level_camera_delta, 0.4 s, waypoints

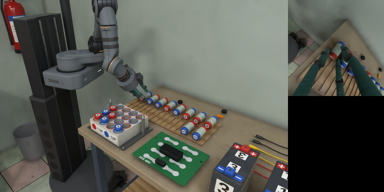R -7 532 1026, 43 76 49, 50 -65 57, 47. Base. Camera 563, 0 46 89, 100 0 0

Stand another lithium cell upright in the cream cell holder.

R500501501500500500481 B500500500
